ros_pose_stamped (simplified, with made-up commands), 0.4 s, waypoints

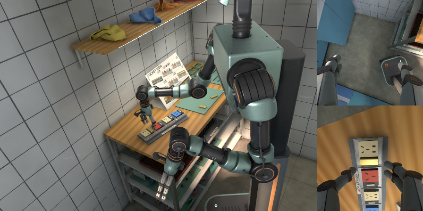R 523 -291 87, 0 0 -100, 65 -76 0, 64, tips 0 -41 146, 12 40 147, -12 40 147. L 387 253 214, 29 0 -96, -35 -93 -10, 126, tips 0 75 145, 12 -74 147, -12 -74 147. Base. Camera 284 869 1011, 11 -82 -56, -99 -3 -15
right_pose: {position: {x: 0.5232, y: -0.2912, z: 0.0874}, orientation: {x: 0.937, y: 0.349, z: 0.000, w: 0.002}}
right_gripper: {position: 0.0640}
right_thumb: {thumb_x: 0.0000, thumb_y: -0.0412, thumb_z: 0.1458}
right_index: {index_x: 0.0115, index_y: 0.0398, index_z: 0.1468}
right_middle: {middle_x: -0.0115, middle_y: 0.0399, middle_z: 0.1469}
left_pose: {position: {x: 0.3872, y: 0.2529, z: 0.2144}, orientation: {x: -0.972, y: 0.183, z: -0.146, w: 0.025}}
left_gripper: {position: 0.1261}
left_thumb: {thumb_x: 0.0000, thumb_y: 0.0751, thumb_z: 0.1454}
left_index: {index_x: 0.0115, index_y: -0.0741, index_z: 0.1465}
left_middle: {middle_x: -0.0115, middle_y: -0.0741, middle_z: 0.1465}
base: {forward: 0.0000, left: 0.0000, turn_left: 0.000}

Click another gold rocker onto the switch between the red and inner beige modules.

right_pose: {position: {x: 0.5201, y: -0.2959, z: 0.0873}, orientation: {x: 0.937, y: 0.349, z: 0.002, w: 0.000}}
right_gripper: {position: 0.0650}
right_thumb: {thumb_x: 0.0000, thumb_y: -0.0415, thumb_z: 0.1458}
right_index: {index_x: 0.0115, index_y: 0.0402, index_z: 0.1468}
right_middle: {middle_x: -0.0115, middle_y: 0.0403, middle_z: 0.1469}
left_pose: {position: {x: 0.3837, y: 0.2478, z: 0.2170}, orientation: {x: -0.972, y: 0.184, z: -0.147, w: 0.028}}
base: {forward: -0.0468, left: -0.0724, turn_left: -0.050}
